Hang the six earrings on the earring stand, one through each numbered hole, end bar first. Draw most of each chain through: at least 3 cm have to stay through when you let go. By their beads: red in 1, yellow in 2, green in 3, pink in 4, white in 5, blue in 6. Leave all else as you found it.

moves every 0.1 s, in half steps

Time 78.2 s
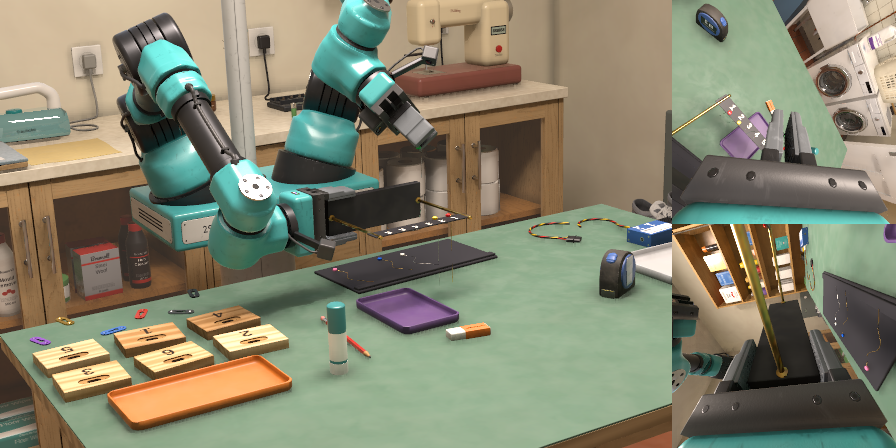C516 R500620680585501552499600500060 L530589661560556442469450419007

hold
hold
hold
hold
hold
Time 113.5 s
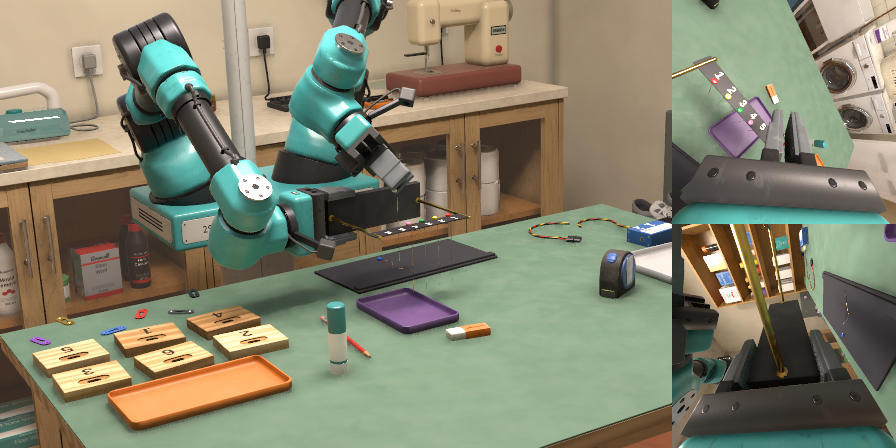C516 R500620680585501552499600500060 L520603655559556443469450419007

L500508498506508499500
L500512498510512499500
L498518496516518498500
L498524496521522496500
L498528496523524497500
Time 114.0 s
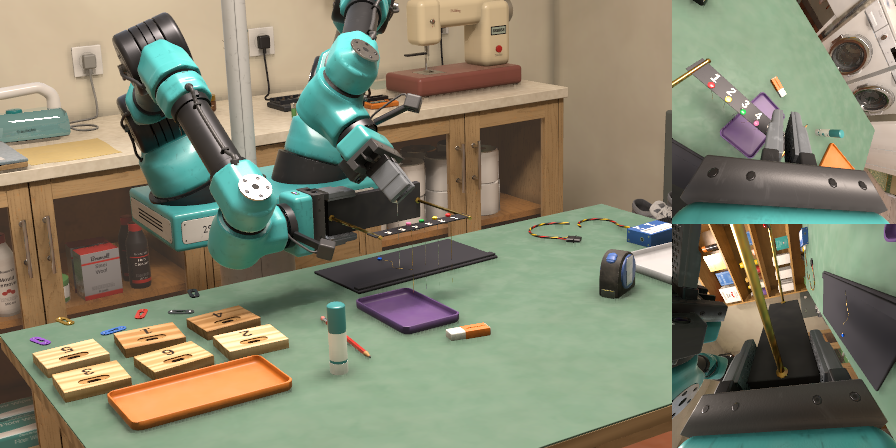C516 R500620680585501552499600500060 L520608654552563442455463419007

L500530496523524497500
L500530496521524496500
L498524498516520498500
L498518498512514497508
L500514498508510499500
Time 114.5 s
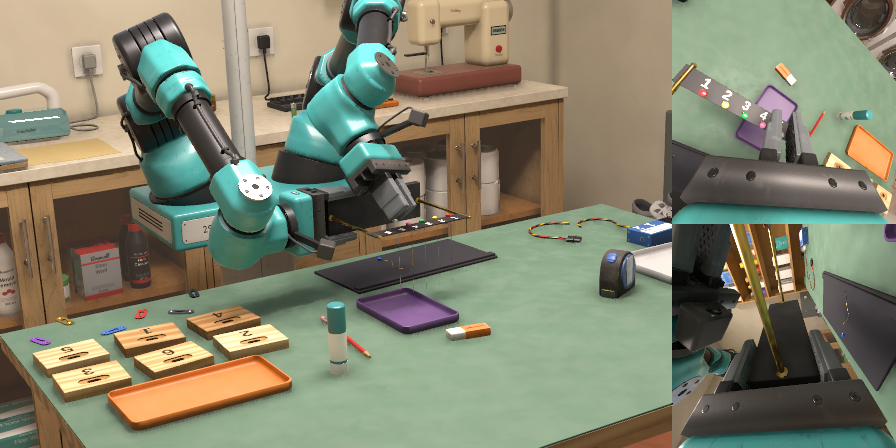C516 R500620680585501552499600500060 L520615653544571445440477423014

L500510498506506501500
L500504500
hold
hold
hold
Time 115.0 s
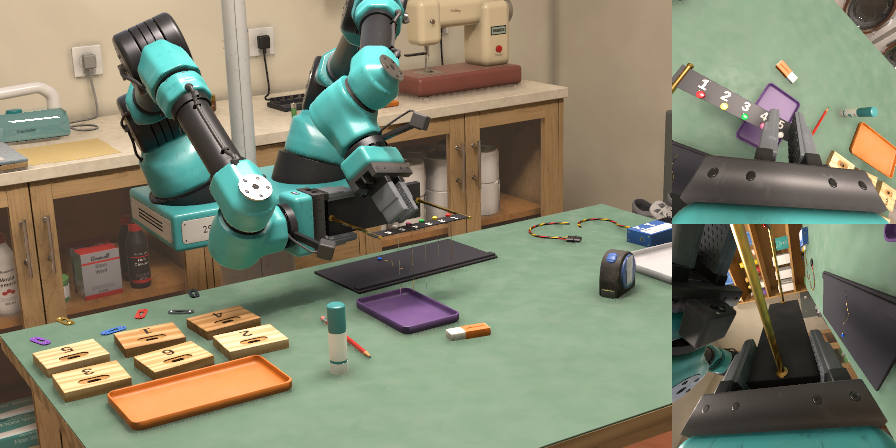C516 R500620680585501552499600500060 L520616653542572445439478424015

hold
L497492506
L497484512500500498500
L495476526
L495474542500502496515
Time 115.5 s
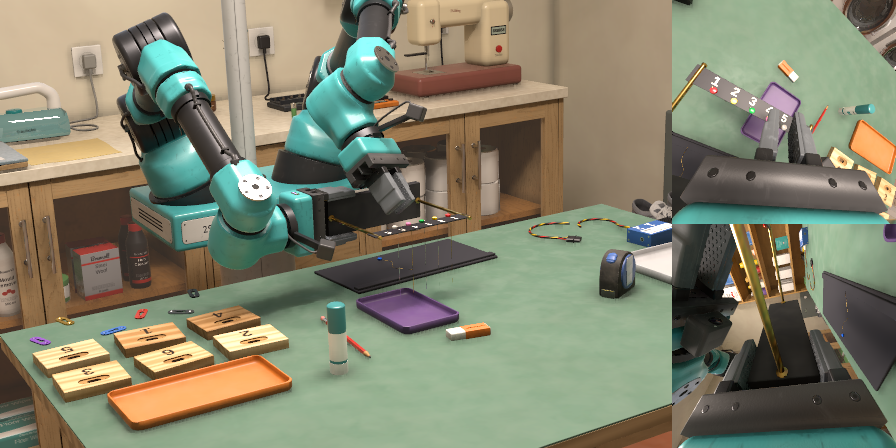C516 R500620680585501552499600500060 L519612657543572445438479424015

L495472562502504496500
L497474576503504494500
L499478591503504492500
L498484600505504493500
L500486603505504493500
